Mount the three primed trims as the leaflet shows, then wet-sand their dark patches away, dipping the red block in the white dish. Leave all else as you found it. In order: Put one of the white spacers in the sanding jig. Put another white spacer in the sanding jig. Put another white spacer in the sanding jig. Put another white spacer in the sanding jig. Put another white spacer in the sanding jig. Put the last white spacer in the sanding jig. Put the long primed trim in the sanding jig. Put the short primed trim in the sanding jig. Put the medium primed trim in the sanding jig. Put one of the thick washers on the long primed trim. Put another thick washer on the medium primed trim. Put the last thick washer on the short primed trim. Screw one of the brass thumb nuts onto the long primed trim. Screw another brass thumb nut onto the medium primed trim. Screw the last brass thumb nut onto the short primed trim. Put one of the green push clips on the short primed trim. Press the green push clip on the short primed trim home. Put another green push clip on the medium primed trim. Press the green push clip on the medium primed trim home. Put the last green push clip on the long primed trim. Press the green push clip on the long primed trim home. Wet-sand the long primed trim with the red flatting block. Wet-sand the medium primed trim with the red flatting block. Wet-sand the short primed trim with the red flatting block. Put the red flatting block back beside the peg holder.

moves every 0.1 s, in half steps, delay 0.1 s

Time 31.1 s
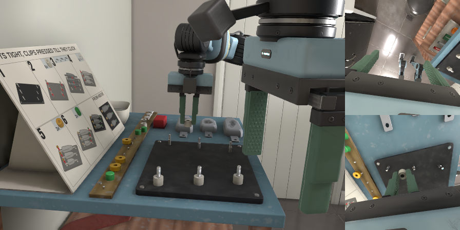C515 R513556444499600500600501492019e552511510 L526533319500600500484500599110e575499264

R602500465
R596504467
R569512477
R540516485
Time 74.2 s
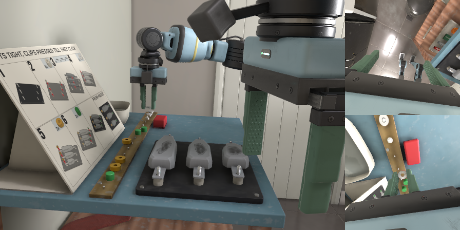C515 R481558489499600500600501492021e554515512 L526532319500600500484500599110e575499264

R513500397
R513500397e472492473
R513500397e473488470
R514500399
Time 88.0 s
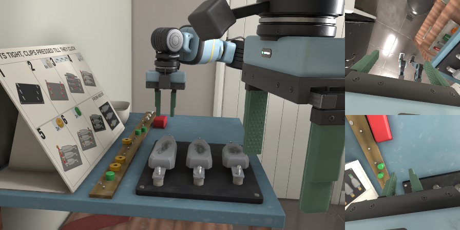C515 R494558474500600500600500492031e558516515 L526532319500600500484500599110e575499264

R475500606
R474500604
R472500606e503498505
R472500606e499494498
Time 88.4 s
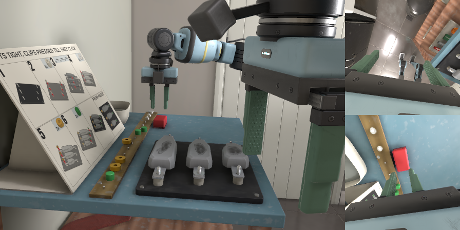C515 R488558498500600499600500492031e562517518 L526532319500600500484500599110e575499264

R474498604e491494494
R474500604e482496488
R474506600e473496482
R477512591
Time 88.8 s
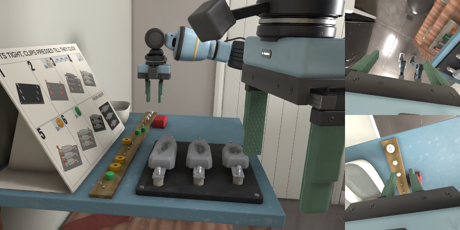C515 R483558521500600499600500492031e560516517 L526533319500600500484500599110e575499264

R482520563
R491528533
R495520511
R497506502
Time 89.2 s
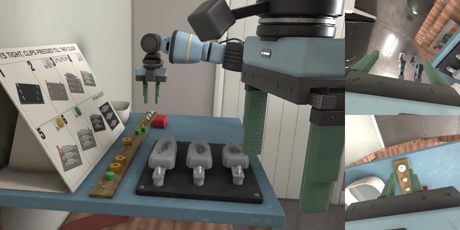C515 R480563533500600499600500492031e554517513 L526532319500600500484500599110e575499264

hold
hold
R500520500
R501536502
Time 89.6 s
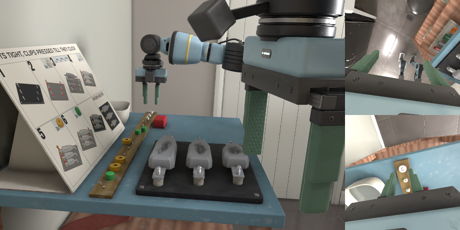C515 R480565533499600500600501492031e554518512 L526532319500600500484500599110e575499264

R500538500
R500530500
R500516500
hold
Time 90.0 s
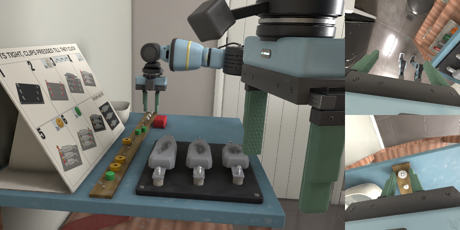C515 R480571533499600500600501492031e555520513 L526532319500600500484500599110e575499264

R499500498
R499500498500500500469
hold
hold
hold
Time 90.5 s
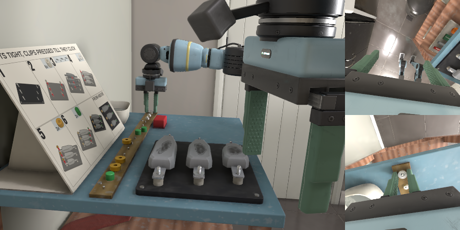C515 R480571533499600500600501492021e555520513 L526532319500600500484500599110e575499264

R500496500
R500478500
R502456496
R511442471
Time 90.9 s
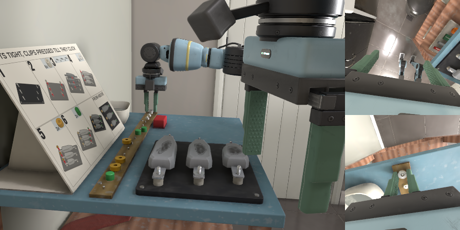C515 R480569533499600500600501492021e555520513 L526532319500600500484500599110e575499264

R522442444
R532462423e540488531
R537486408e540498526
R539498401e533504524
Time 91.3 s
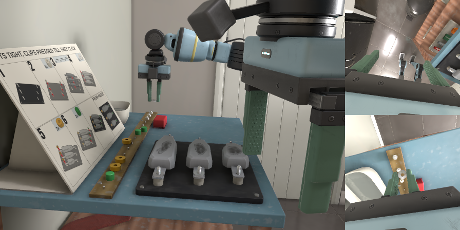C515 R485558520499600500600501492021e563517519 L526532319500600500484500599110e575499264

R539502401e525504515
R540502398e516502509
R540502398e506502506
R538502399
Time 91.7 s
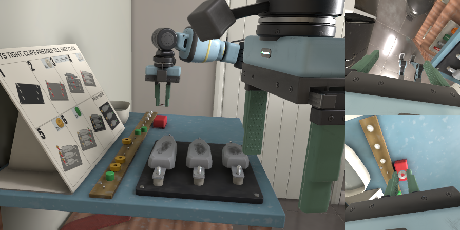C515 R494558498499600501600501492021e567517521 L526532319500600500484500599110e575499264

R538500399
R539502401
R539502401e482494491
R538502399e475490485
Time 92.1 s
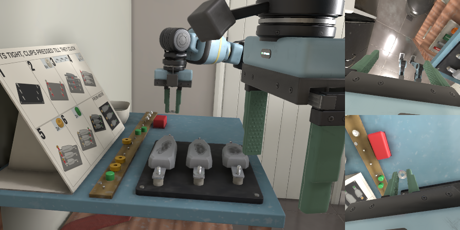C515 R501558479499600501600501492021e565517520 L526532319500600500484500599110e575499264

R538500399e468492481
R539500401e464492476
R538500402e458490470
R538500402e455488463
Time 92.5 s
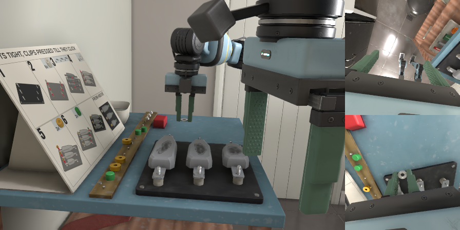C515 R511558454499600501600501492021e556515514 L526532319500600500484500599110e575498264

R539502401e452488458
R539500401e452486450
R538500402e448486441
R538500402e447484432
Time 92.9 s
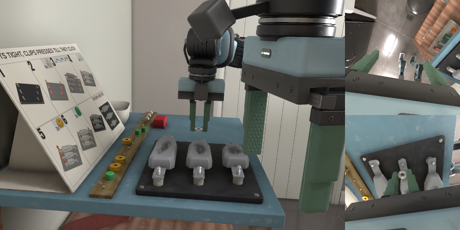C515 R519558433499600501600501492021e545512503 L526533319500600500484500599110e575499264

R538500402e449484428
R538500402e452484422
R538500402
R537502405
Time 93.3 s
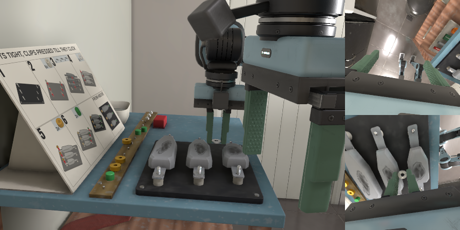C515 R528558411499600501600501492021e534508485 L526532319500600500484500599110e575499264

R534504412
R523510438
R513514465
R505510487
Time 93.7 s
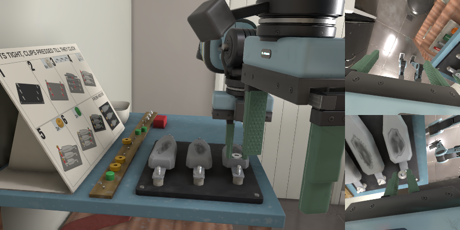C515 R534559395500600501600500492021e529508472 L526532319500600500484500599110e575499264

R501504497
hold
R500500500
hold
R500508500e501498502
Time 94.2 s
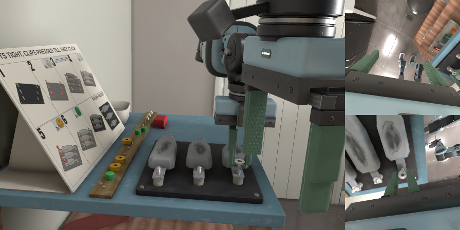C515 R534561394500600500600500492021e528509471 L526532319500600500484500599110e575499264

R500514500e500500500
R500516500
R500516500
R500516500
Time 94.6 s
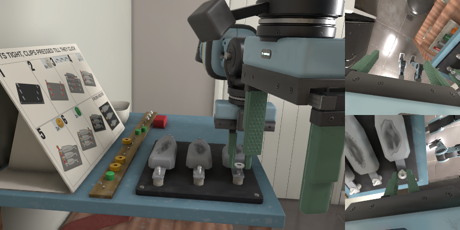C515 R534564394500600500600500492021e528509470 L526532319500600500484500599110e575499264

R500516500
R500512500
R500506500500500500510
hold
